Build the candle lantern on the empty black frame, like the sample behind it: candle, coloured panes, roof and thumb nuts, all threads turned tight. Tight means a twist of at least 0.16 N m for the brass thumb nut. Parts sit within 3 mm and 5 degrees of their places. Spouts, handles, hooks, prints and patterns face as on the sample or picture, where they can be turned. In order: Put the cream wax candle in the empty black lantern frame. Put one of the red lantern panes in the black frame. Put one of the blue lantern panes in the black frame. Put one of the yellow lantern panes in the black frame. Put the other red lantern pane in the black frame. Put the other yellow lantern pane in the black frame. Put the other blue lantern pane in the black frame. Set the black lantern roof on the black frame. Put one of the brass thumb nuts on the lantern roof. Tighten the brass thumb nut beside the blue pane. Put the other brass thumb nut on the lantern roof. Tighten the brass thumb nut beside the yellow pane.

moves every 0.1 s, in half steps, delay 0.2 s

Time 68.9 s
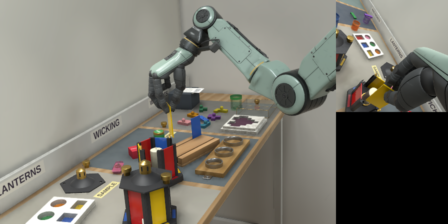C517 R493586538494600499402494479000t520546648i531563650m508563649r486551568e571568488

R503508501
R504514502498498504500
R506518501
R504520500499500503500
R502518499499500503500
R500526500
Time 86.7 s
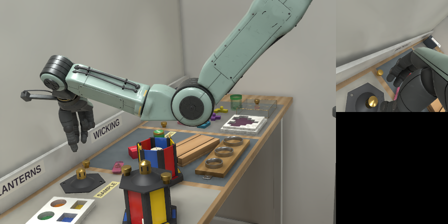C517 R425611538501600500506500600043t519525649i531587650m508587650r487548580e511572493

R500532500
R501514502
R503504501
hold
hold
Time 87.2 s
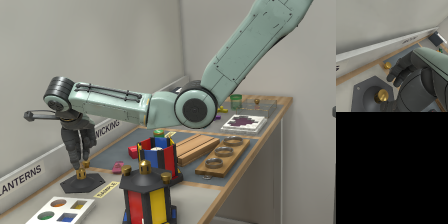C517 R425621538500600500506500600043t519525649i531587650m508587650r487548580e512573493

R500504500
R498510501
R498520501
R497526499501500502500
R499530498
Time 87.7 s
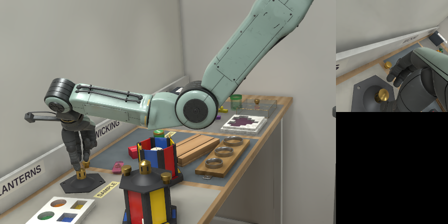C517 R425623538500600500506500600043t519525649i531587650m508587650r487548580e512573493

R500530500t500502500m500498500
R500522500t500504500i500496500m500496500
R500514500
hold
Rt501505499m500498499r500500499
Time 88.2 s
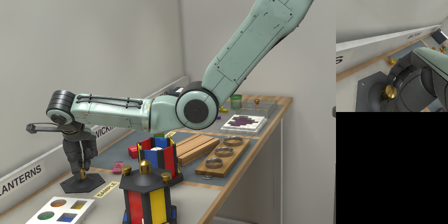C517 R425630538500600500506500600038t519527649i531585650m508584650r487548580e512573493

Rt500501500m500499500r500499500
Rt500503500i500497500m500496500r500499500
Rt500502501r500500501
Rt500503500i500496500m500496500r500501500
Rt500504500i500496500m500496500
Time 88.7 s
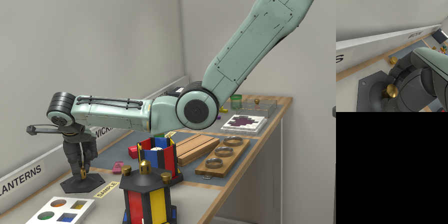C517 R425631538500600500506500600029t520532649i531581650m508580650r487548580e513573493

Rt500505500m500496500
Ri500496500m500495500
Rt500499500i500496500m500501500
hold
Rt500503499i500501500m500498499
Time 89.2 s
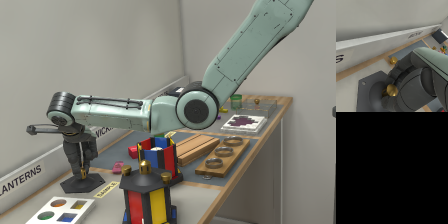C517 R425630538500600500506500600023t520534649i531576650m508577650r487549580e513573493

Rt501513497i499497499m500493498r500500498
Rt501517496i499494498m499491497r500500496
R500498500t501518495i499492498m499491497
R500492500t501518495m499490497r500500496
R500480500500498500500i499492498r500500497
R500456500500492500500m500490496r500500497
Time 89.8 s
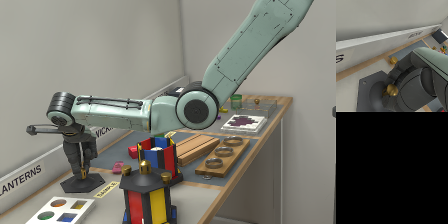C517 R425630538500600500506500600019t520537648i531575650m508576650r487549575e513573493

R500432500500486500500r500501497
R501414502500482500500t501520493i498492497m500489495r500501497
R503406501500478500500t502523493i498491497m500488495r500501497
R504406500500474500500t502524491i498490496m500487494r500501497
R509412499499472498500t502524492
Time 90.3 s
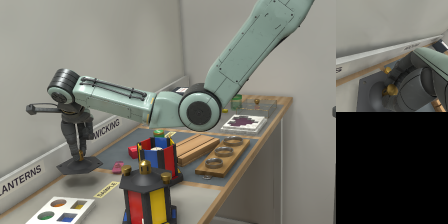C517 R425611538499600500492499600018t520537648i531574649m508576650r487550570e514575493

R532432499499474498500r500501498
R556454498500474500500i498490497r500501499
R581478496500474500500
R595492497500474500500
R598498495500474500500
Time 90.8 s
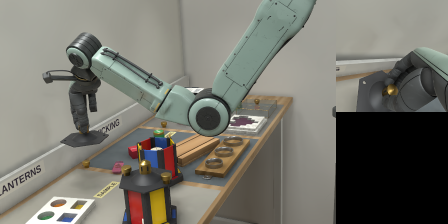C517 R437594537499600500466499594018t520537648i531574649m508576650r486551568e524581494

R601500495499474498500
R601500495499474498500
R599500496499474498500
R598500495499476498500
R594502495499478498500
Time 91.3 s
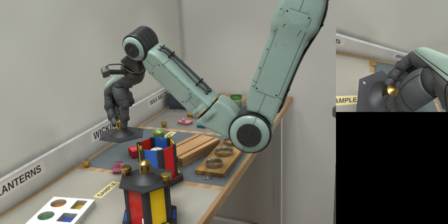C517 R464594536499600500443499582018t520537648i531574649m508576650r486551568e549592492

R573508496499482498500
R551514498499486498500
R528514499499492498500
R509512499
hold
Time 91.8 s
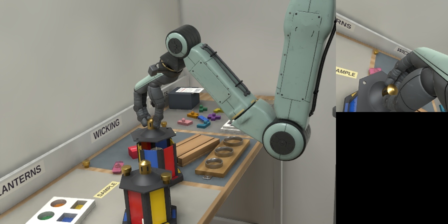C517 R482596535499600500431499572018t520537648i531574649m508576650r486551568e565595488

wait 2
R500500500
hold
R500502500502498499500
R502504499503498501500
R501508497503498501500
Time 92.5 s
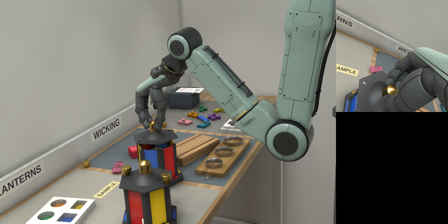C517 R482597535499600500431500572018t520537648i531574649m508576650r486551568e566595487

R502510496503496501500
R502510499
R501510502
R500510500
R500510500
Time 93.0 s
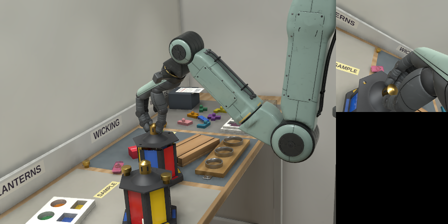C517 R483599535499600502429498570018t520537648i531574649m508576650r486551568e569596486

R500508500
hold
R502502499
hold
hold
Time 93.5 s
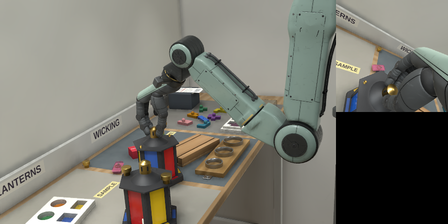C517 R483602535499600502429498570018t520537648i531574649m508576650r486551568e570596485

hold
R500500500t500512497i499495499m499493497
R500502500t500501500i500499500m500499500
Rt500499500i500501500m500501500
R500502500
Rt500500499i500501500m500501500
R500500500t500499500i500501500m500501500
R500492500t500495500i500505500m500505500r500500501
R498484501t500492500i500509500m500508499r500498505
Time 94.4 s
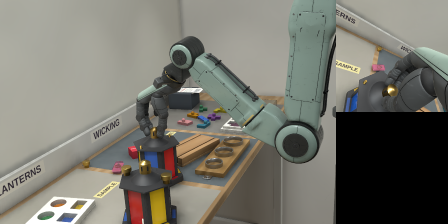C517 R483602535499600502429498570023t520535648i531576650m508578650r486551568e570596485

R495472503500504500500t500494500i500507500m500506499r500499506
R490462506498510501500t500499500i500501500m500499500r500499506
R472466515497518502500t500501500i499500500m500499500r500499506
R455480526495526503500r500499505
R440490533496532505500i500501500m500501500r500499504
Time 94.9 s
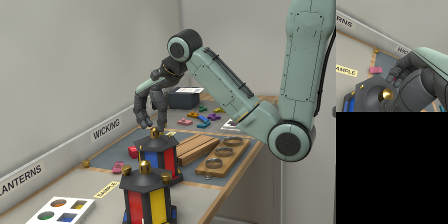C517 R481595536498600501433498574035t520528649i531583650m508583650r486550574e562595489

R433496536496534505500t500499500
R431500537497534507500
R430500539499536506500
R430500539499536506500
R429500538500534507500
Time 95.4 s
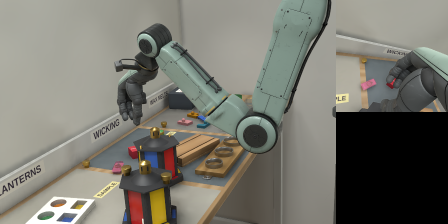C517 R463593545494600498459499591036t520528649i531584650m508584650r487548579e543590496

R431500537500534507500
R431498537498534508500
R432500538500534507500
R432500538500534507500
R431500537501534509500
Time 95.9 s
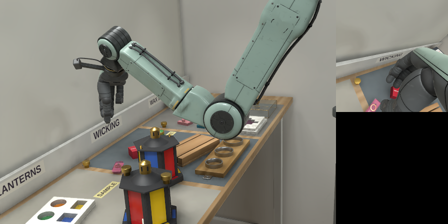C517 R443593556488599499492500600036t520528649i531584650m508584650r487548579e524580501

R433504536503534508500
R442516532502528506500
R456532523502522506500
R475554513502512503500
R490572504501504502500
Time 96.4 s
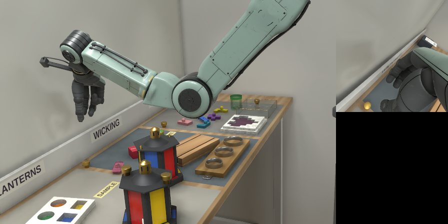C517 R425596566483598504523500597036t520528649i531584650m508584650r487548579e509567506

R500582500
R502584499
R502582499
R502576499
R502556499
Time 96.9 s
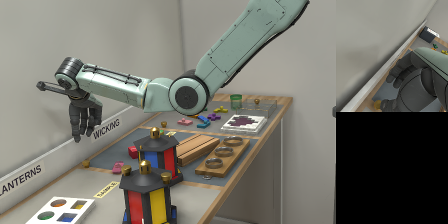C517 R423616567482598505526500596036t520528649i531584650m508584650r487548579e511569505

R500534500
R500516500
hold
hold
hold
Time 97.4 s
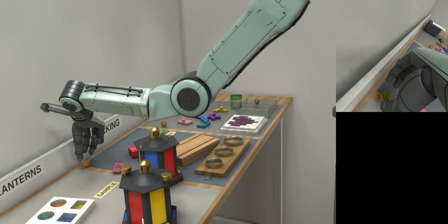C517 R423627567482598505526500596036t520528649i531584650m508584650r487548579e511569505

R500504500
R500510500
R501516502
R501522502
R500526500
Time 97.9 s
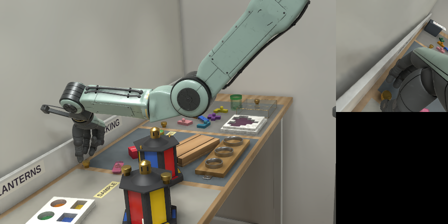C517 R423630567482598505526500596036t520528649i531584650m508584650r487548579e511569505

R502524499t500502500i500499500m500499500
R502518499t500501500i500501500m500500501
R500512500t500505499i500499500m500498499r500500499
Rt500501500m500499500r500500501
Ri500501500
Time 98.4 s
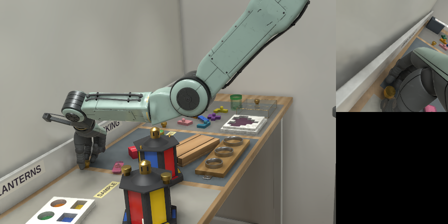C517 R423635567482598505526500596034t520530648i531584650m508583650r487548579e510569505

Rt500504500i500499500m500497500r500500499
Rt500500501m500499500r500500499
Rt500503500i500496500m500496500r500499500
Rt500504500i500496500m500495500r500500501
Rt500505500i500496500
Rt500504500i500496500m500495500
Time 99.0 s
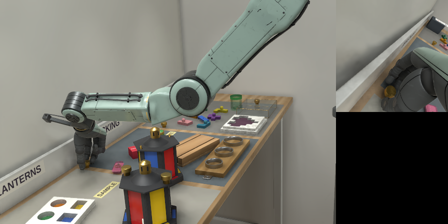C517 R423635567481598505526500596028t520533649i531581650m508579650r487548579e510569505

Rt500504500i500496500m500495500
Rt500499500i500496500m499500500
R500502500i500496501m500501500
Ri500496500
Ri500495500
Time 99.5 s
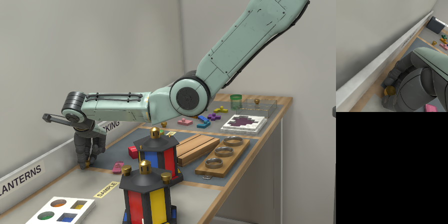C517 R423635567481598505526500596020t520535649i531574650m508575650r487548580e510569505

Rt500503499i500498499m500499499
Rt500508498i499497499m500497499r500500498
Rt500509498i499497499m500496499r500500496
R500498500i499496499
R500492500t501509498i499495499m500496499r500500496
